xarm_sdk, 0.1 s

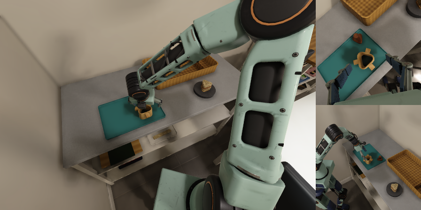R 396 316 131, 42 7 -91, 16 -99 0, 118. Camera -8 153 695, 58 15 -80, 24 -97 0
arm.set_servo_cartesian([396.3, 315.7, 131.4, -179.7, -24.9, 9.3])
arm.set_gripper_position(725)

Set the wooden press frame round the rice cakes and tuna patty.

arm.set_servo_cartesian([387.5, 334.1, 115.2, -179.8, -24.4, 9.3])
